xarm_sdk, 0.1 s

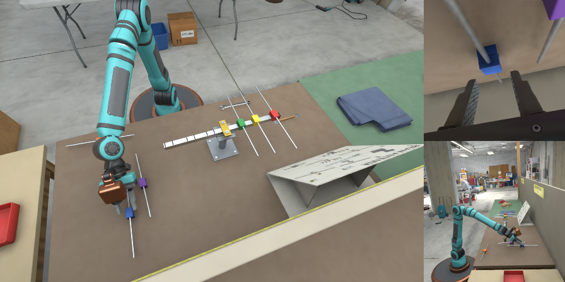R 795 -350 50, 78 -12 -62, 15 99 0, 43. Camera 1066 -164 788, -46 25 -85, 44 90 3
arm.set_servo_cartesian([795.0, -349.6, 50.4, -179.8, 51.7, 171.5])
arm.set_gripper_position(330)

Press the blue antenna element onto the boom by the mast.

arm.set_servo_cartesian([801.4, -350.3, 33.3, -180.0, 51.7, 171.4])
